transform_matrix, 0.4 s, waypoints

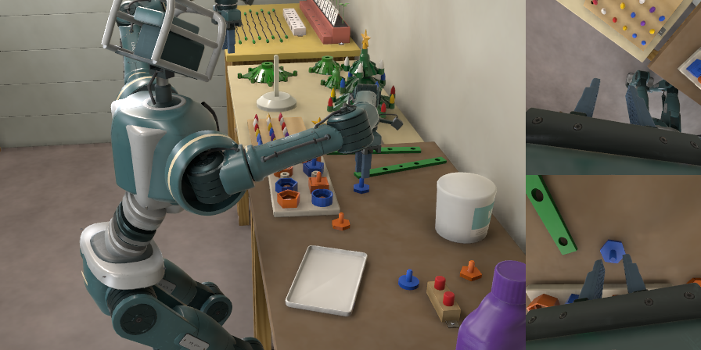R 531 -89 59, 0 0 -100, -17 -98 0, 29. L 379 443 283, -1 0 -100, 0 -100 0, 40. Base. Camera -409 -1443 862, 39 81 -45, 90 -44 -1
right matrix: 0.985 -0.175 0.000 0.531 -0.175 -0.985 -0.001 -0.089 0.000 0.001 -1.000 0.059; gripper: 0.029
left matrix: 1.000 0.001 -0.006 0.379 0.001 -1.000 0.002 0.443 -0.006 -0.002 -1.000 0.283; gripper: 0.040
base: 0.000 0.000 0.000

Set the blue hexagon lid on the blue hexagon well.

right matrix: 0.985 -0.175 0.001 0.531 -0.175 -0.985 -0.001 -0.088 0.001 0.001 -1.000 0.026
left matrix: 1.000 0.001 -0.006 0.379 0.001 -1.000 0.003 0.443 -0.006 -0.003 -1.000 0.282
